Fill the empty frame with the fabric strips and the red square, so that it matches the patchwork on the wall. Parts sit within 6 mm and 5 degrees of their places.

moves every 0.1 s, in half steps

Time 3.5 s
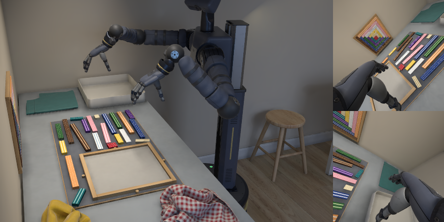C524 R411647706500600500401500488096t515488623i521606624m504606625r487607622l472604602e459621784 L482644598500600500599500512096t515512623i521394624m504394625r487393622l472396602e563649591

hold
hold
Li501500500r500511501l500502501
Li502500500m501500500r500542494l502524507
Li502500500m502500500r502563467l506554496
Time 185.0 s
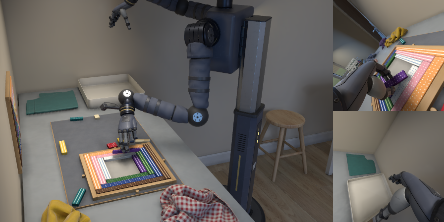C524 R439596738500600500412500548096t515488623i521606624m504606625r487607622l472604602e522575772 L460689571515596475501526597021t515472625i523436625m506436625r490460563l479461557e533663601

L504500391490466495500e458502513
L504502394492468494500e445504523
L503502408493470495500e441500524
L502502431493474495500e445496520
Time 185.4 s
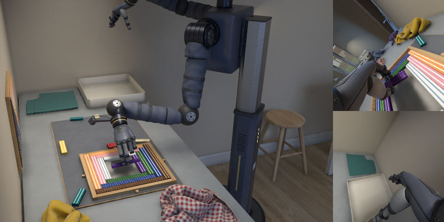C524 R439597738500600500412500548096t515488623i521606624m504606625r487607622l472604602e522575772 L461689549524594475479531593021t515472625i523436625m506436625r490460563l479461557e522663604

L501502459494482497500e460494512
L501500483e481498506
hold
hold
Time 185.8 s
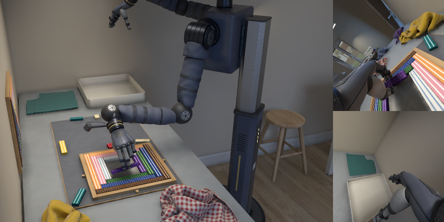C524 R439597738500600500412500548096t515488623i521606624m504606625r487607622l472604602e522575772 L462689543528593475472533590021t515472625i523436625m506436625r490460563l479461557e517663606

L499500501
L499506501499502499500
L497514503500502497500
L500520503502502496500
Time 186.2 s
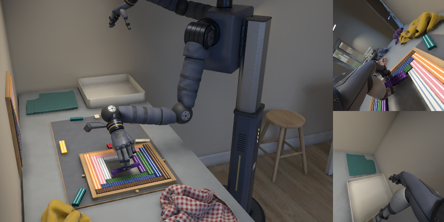C524 R439597738500600500412500548096t515488623i521606624m504606625r487607622l472604602e522575772 L461690543528592474473533590021t515472625i523436625m506436625r490460563l479461557e517663606

L500522503
L500516500
L499508499
L500504500498500507500
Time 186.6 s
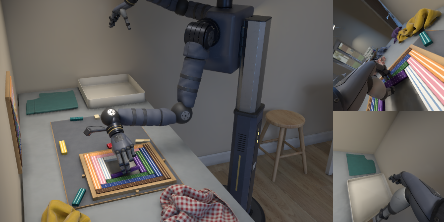C524 R439597738500600500412500548096t515488623i521606624m504606625r487607622l472604602e522575772 L461694543529592475474533591021t515472625i523436625m506436625r490460563l479461557e517663607

L504504502493500517500
L506506503490500522500
L506506503492500521500
L504504502495500515500t500498499i500501500m500501500
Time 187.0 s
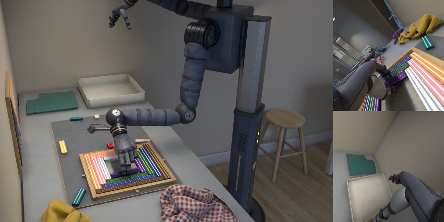C524 R439596738500600500412500548096t515488623i521606624m504606625r487607622l472604602e522575772 L462695544517594470469534589021t515472625i523436625m506436625r490460563l479461557e522664609

Lt501500500i500500501m500501500
L500498500t500502500i500498500m500498500
Lt500503500i500497500m500497500
Lt500504500i500496500m500496500
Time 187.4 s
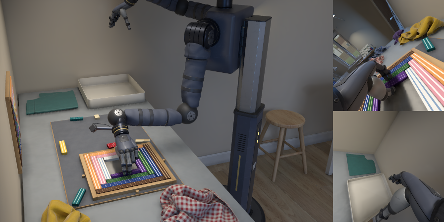C524 R439597738500600500412500548096t515488623i521606624m504606625r487607622l472604602e522575772 L462695544514594469468534589025t515474625i523434625m506434625r490460563l479461557e523664610

L500500500t500503500i500498500m500496500r500500501l500500501
Li500498500r500500502l500500502
hold
L502500496r500500502l500500502
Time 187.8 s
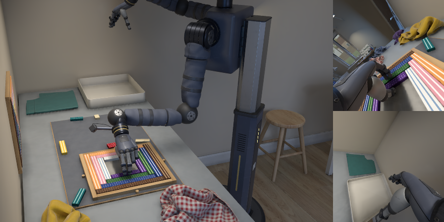C524 R439597738500600500412500548096t515488623i521606624m504606625r487607622l472604602e522575772 L462695544514594469468534589031t515477625i523431625m506430625r490460565l479461558e523664610

L505500488
L506500486
L505500490
Lt500499500
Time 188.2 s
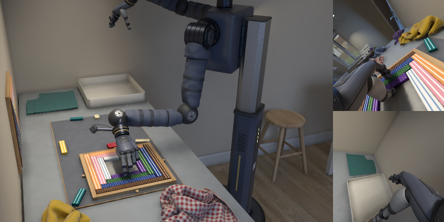C524 R439596738500600500412500548096t515488623i521606624m504606625r487607622l472604602e522575772 L462695541514594469468534589032t515477625i523431625m506430625r491460566l479461560e523664609

L500498503t500499500
L498488504
L498470504
L492466510501504501500t500496500i500501500m500501500
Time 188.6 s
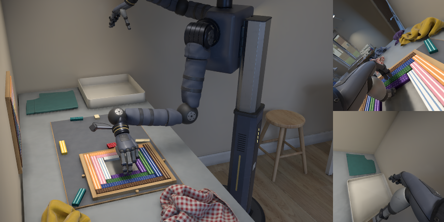C524 R439597738500600500412500548096t515488623i521606624m504606625r487607622l472604602e522575772 L462692542514594469468534589031t515476625i523431625m506430625r491460566l479461560e523664609

L482480516503514503500t500496499r500500498l500500499
L469490525504526502500r499500500l501500500
L456492535506532500500t500501500i500501500m500501500l500500501
L444494542507536502500r500500501l500500501e503500497
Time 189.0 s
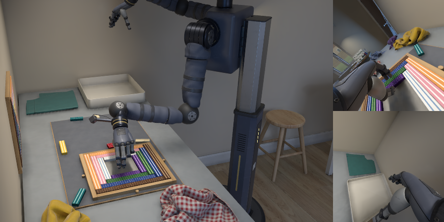C524 R439597738500600500412500548096t515488623i521606624m504606625r487607622l472604602e522575772 L456689547508595470483531594026t515473624i523432625m506431625r490460566l479461560e524665609

L440496544508538503500e501498489
L438498545508538500500e501494472
L438498545508538500500e496492469
L438500545508536500500e491494481
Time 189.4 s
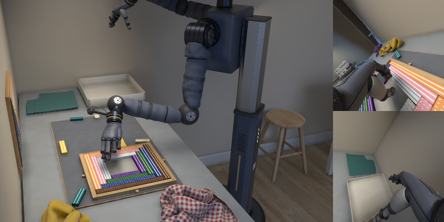C524 R439596738500600500412500548096t515488623i521606624m504606625r487607622l472604602e522575772 L442688557500597475509525596027t515474624i523432625m506432625r490460566l479461560e524664605

L438500545508536500500
L438500545510538499500
L438498545510538499500
L438498545507538499500
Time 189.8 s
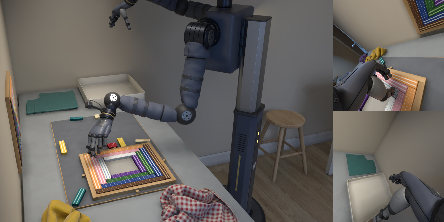C524 R439597738500600500412500548096t515488623i521606624m504606625r487607622l472604602e522575772 L429688567495598482536519592027t515474624i523432625m506432625r490460566l479461560e520663603

L438498545507538499500
L435498545509536498500
L437498544507536496500e464488484
L438500545507538496500
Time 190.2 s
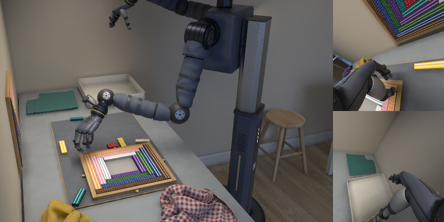C524 R439597738500600500412500548096t515488623i521606624m504606625r487607622l472604602e522575772 L415688577493599489559513579027t515474624i523432625m506432625r490460566l479461560e513660601

L438500545507538496500
L437498546507538496500
L435500545506538495500
L437504544506536495500
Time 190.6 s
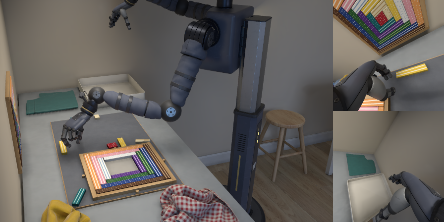C524 R439596738500600500412500548096t515488623i521606624m504606625r487607622l472604602e522575772 L401688587495600495580507560027t515474624i523432625m506432625r490460566l479461560e503657600

L438508545506536495500
L446508538503534494500
L459508529503530494500
L475506517503520497500
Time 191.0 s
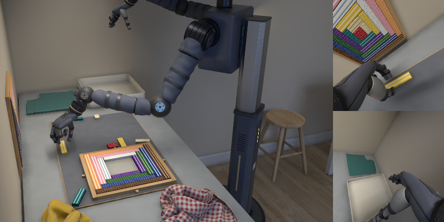C524 R439597738500600500412500548096t515488623i521606624m504606625r487607622l472604602e522575772 L390690595499600499592501539027t515474624i523432625m506432625r490460566l479461560e493652599

hold
hold
hold
hold
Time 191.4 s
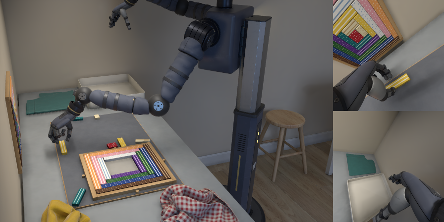C524 R439596738500600500412500548096t515488623i521606624m504606625r487607622l472604602e522575772 L389691596499600500594501535027t515474624i523432625m506432625r490460566l479461560e492651599

hold
L500516500501502499500
L500530500
L500534500
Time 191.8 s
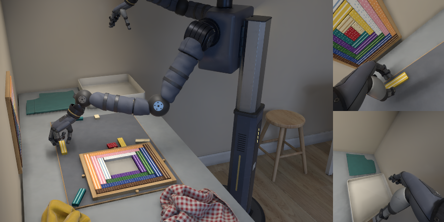C524 R439597738500600500412500548096t515488623i521606624m504606625r487607622l472604602e522575772 L389695596500600500594500534027t515474624i523432625m506432625r490460566l479461560e492651600

L501528499
L501518499
L500510500
hold
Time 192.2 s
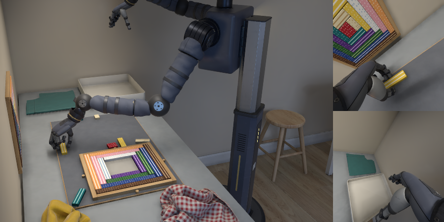C524 R439597738500600500412500548096t515488623i521606624m504606625r487607622l472604602e522575772 L389698596500600500594500535027t515474624i523432625m506432625r490460566l479461560e492652600

hold
L501500501
Lt500495500i500504500m500505500
hold
Lt500495500i500505500m500505500
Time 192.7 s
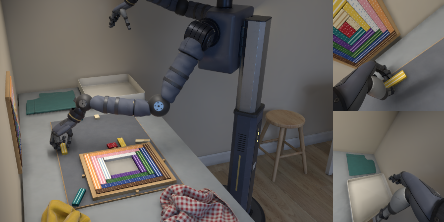C524 R439597738500600500412500548096t515488623i521606624m504606625r487607622l472604602e522575772 L389698596500600500594500535021t515472625i524435626m506435626r490460566l479461560e492652600

Lt500499500i500501500m500501500
Lt500497499m500501499r500500499l500500498
Lr500500498
L500492500r500500497l500500498
L500478500l501500498
L509466492499500501500
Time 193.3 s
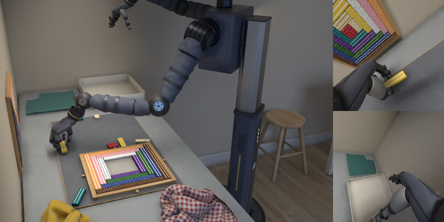C524 R439597738500600500412500548096t515488623i521606624m504606625r487607622l472604602e522575772 L389696596500600500594500535021t515471624i524435626m506435625r490460563l479461557e492652600

L528464480496500504500
L553468466491500508500
L575472451490500509500
L589480441488502511500
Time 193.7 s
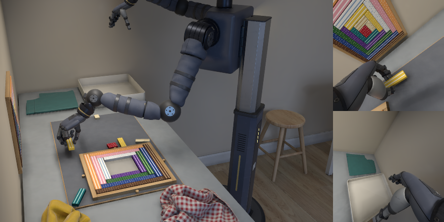C524 R439597738500600500412500548096t515488623i521606624m504606625r487607622l472604602e522575772 L401689587494600494594508534021t515471624i524435626m506435625r490460563l479461557e504655593

L594492437488502511500
L595500435487502509500
L595502435487500509500e612496460
L595500435488500511500e615488466
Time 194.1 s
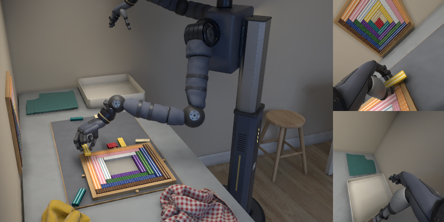C524 R439597738500600500412500548096t515488623i521606624m504606625r487607622l472604602e522575772 L421688573486598484593519532021t515471624i524435626m506435625r490460563l479461557e527656584

L597502434488502511500
L595502435487502509500
L592504438487500509500
L581504446490500509500
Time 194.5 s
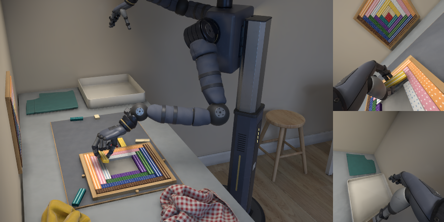C524 R439596738500600500412500548096t515488623i521606624m504606625r487607622l472604602e522575772 L441689559478595476591528529021t515471624i524435626m506435625r490460563l479461557e551652581

L563504459491502508500
L537502475494502505500
L515502489497500503500
hold
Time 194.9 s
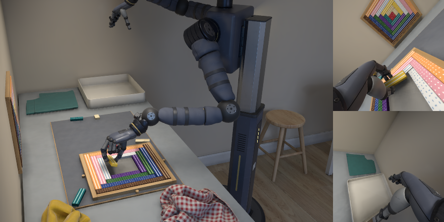C524 R439596738500600500412500548096t515488623i521606624m504606625r487607622l472604602e522575772 L447689555474593473590533527021t515471624i524435626m506435625r490460563l479461557e562649581

hold
hold
L501510501499498499500
L501520501497496500500
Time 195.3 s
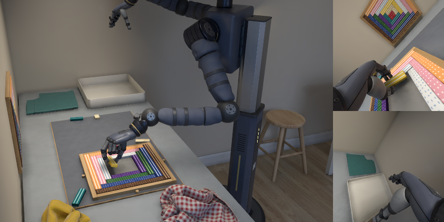C524 R439596738500600500412500548096t515488623i521606624m504606625r487607622l472604602e522575772 L447690555475593472590533528021t515471624i524435626m506435625r490460563l479461557e561649582

L500522503
L500520503500498500500
L500512503
L501506501501500501500
